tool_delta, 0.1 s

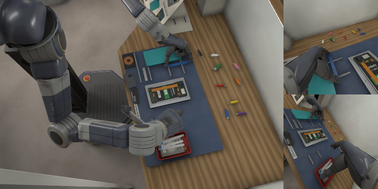R 51 802 205, 0 100 0, 73 0 68, 96, tips 15 -12 123, 24 105 124, 6 106 125, -10 41 65, -21 39 60. L 126 894 506, 10 88 -46, -98 0 -22, 66, tips 16 8 124, 15 -102 124, 6 -43 74, -10 -40 66, -21 -39 59. Base. Camera 920, -3 93 37, 100 4 0

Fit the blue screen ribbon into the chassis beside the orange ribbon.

R500500500t500500500i500499500m500500500r500500500l500500500 L499500501500500500478t499491501i500509501m500500499r500500500l500499499
